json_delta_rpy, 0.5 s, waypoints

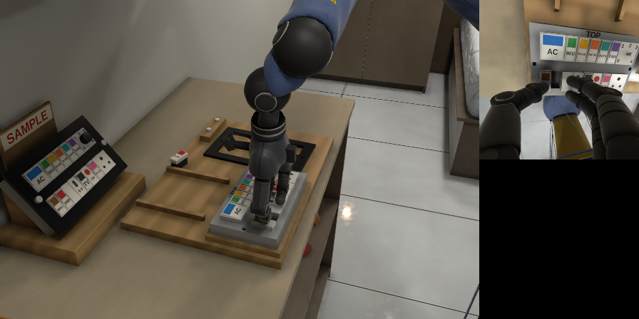R 675 106 102, -2 -15 -99, -16 -98 15, 30, tips 0 -30 177, 15 23 178, -15 23 178. Base. Camera 587 876 697, 16 -83 -54, -98 -18 -1

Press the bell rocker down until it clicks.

{"arm": {"position": {"x": -1.4, "y": 0.5, "z": -20.2}, "rotation": {"roll": -0.6, "pitch": 0.5, "yaw": 0.1}, "grip": 0.17, "thumb": {"thumb_x": 0.0, "thumb_y": 4.1, "thumb_z": 0.6}, "index": {"index_x": 0.0, "index_y": -0.8, "index_z": -0.1}, "middle": {"middle_x": 0.0, "middle_y": -0.4, "middle_z": -0.1}}, "base": {"forward": -0.1, "left": 0.0, "turn_left": 0.0}}
